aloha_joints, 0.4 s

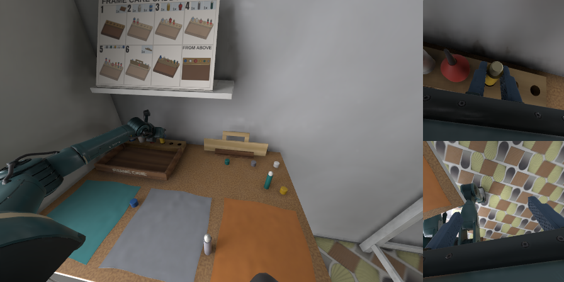R joints 97 96 -75 138 -73 105 -136, 255 -352 180, 0 1 -100, 0 -100 -1, 110. L joints 58 61 -57 76 -129 45 31, 651 486 80, 75 15 -65, 19 -98 0, 23. Torso joints 324. Base. Head 18 33. Camera 114 28 472, 80 26 -55, 31 -95 0
[1.013, 1.059, -1.001, 1.319, -2.252, 0.786, 0.544, 0.21, 1.700, 1.678, -1.305, 2.407, -1.272, 1.839, -2.371, 1.00, 0.324, 0.000, 0.000, 0.000, 0.314, 0.578]

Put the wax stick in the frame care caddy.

[1.010, 1.060, -1.004, 1.319, -2.251, 0.782, 0.532, 0.15, 1.700, 1.677, -1.304, 2.407, -1.272, 1.839, -2.371, 1.00, 0.324, 0.000, 0.000, 0.000, 0.313, 0.578]
